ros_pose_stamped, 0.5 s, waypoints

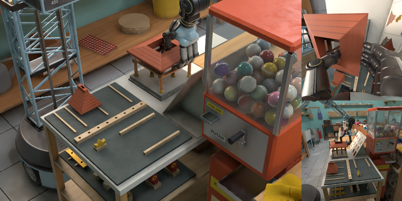R 739 126 1018, -34 0 -94, 94 -2 -34, 60, tips 0 -42 176, 30 41 178, 0 41 178, -30 41 178. Camera 1872 -1013 2041, -59 52 -62, 68 74 -2
pose: {position: {x: 0.7395, y: 0.1259, z: 1.0181}, orientation: {x: -0.702, y: -0.691, z: 0.123, w: 0.120}}
gripper: {position: 0.0600}
thumb: {thumb_x: 0.0000, thumb_y: -0.0424, thumb_z: 0.1759}
index: {index_x: 0.0303, index_y: 0.0407, index_z: 0.1782}
middle: {middle_x: 0.0000, middle_y: 0.0409, middle_z: 0.1782}
ring: {ring_x: -0.0303, ring_y: 0.0410, ring_z: 0.1780}

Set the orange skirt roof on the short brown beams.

pose: {position: {x: 0.7383, y: 0.1260, z: 1.0139}, orientation: {x: -0.701, y: -0.690, z: 0.125, w: 0.127}}
gripper: {position: 0.0454}
thumb: {thumb_x: 0.0000, thumb_y: -0.0305, thumb_z: 0.1739}
index: {index_x: 0.0303, index_y: 0.0339, index_z: 0.1773}
middle: {middle_x: 0.0000, middle_y: 0.0334, middle_z: 0.1772}
ring: {ring_x: -0.0303, ring_y: 0.0335, ring_z: 0.1771}
